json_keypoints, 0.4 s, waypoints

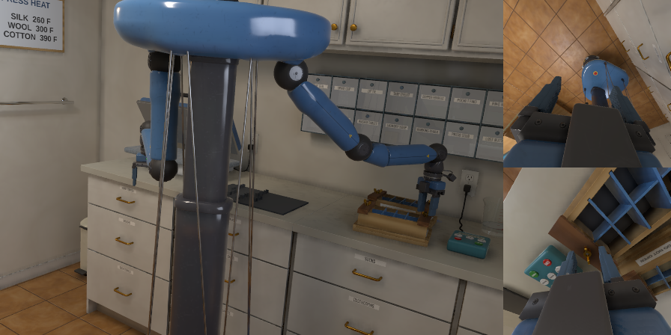R 304 -769 119, 0 0 -100, 81 58 0, 44. L 300 342 92, 0 0 -100, 26 -97 0, 94. Base. Camera -1479 -322 591, 97 13 -21, 15 -98 9
{"right": {"points": [303.4, -768.7, 238.7, 277.8, -787.2, 118.7, 329.5, -750.0, 118.8]}, "left": {"points": [300.1, 342.6, 211.6, 314.8, 287.4, 91.7, 285.3, 397.5, 91.6]}, "base": [0.0, 0.0, 0.000]}

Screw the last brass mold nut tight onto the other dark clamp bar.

{"right": {"points": [303.4, -768.9, 238.2, 296.3, -799.4, 118.1, 310.7, -737.9, 118.2]}, "left": {"points": [300.1, 342.5, 211.6, 314.7, 287.3, 91.7, 285.2, 397.4, 91.6]}, "base": [-0.1, 0.2, 0.000]}
